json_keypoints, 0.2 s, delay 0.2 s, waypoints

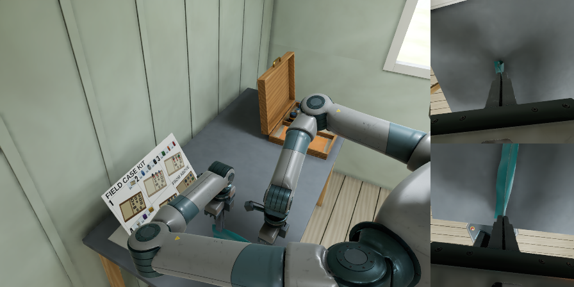R 378 103 110, 0 0 -100, 37 -93 0, 2. L 557 174 111, -1 0 -100, 37 -93 -1, 2. Base. Camera -14 621 1045, 64 -47 -61, -60 -80 0
{"right": {"points": [377.2, 103.1, 230.1, 373.4, 113.0, 110.1, 381.7, 92.5, 110.2]}, "left": {"points": [558.4, 173.5, 230.6, 561.3, 163.9, 110.5, 553.2, 184.3, 110.7]}, "base": [0.0, 0.0, 0.000]}

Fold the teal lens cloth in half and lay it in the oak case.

{"right": {"points": [383.7, 81.9, 219.2, 379.2, 92.8, 99.2, 388.0, 71.0, 99.2]}, "left": {"points": [563.7, 152.8, 209.5, 567.9, 141.9, 89.5, 559.6, 163.4, 89.4]}, "base": [0.2, 0.3, 0.000]}
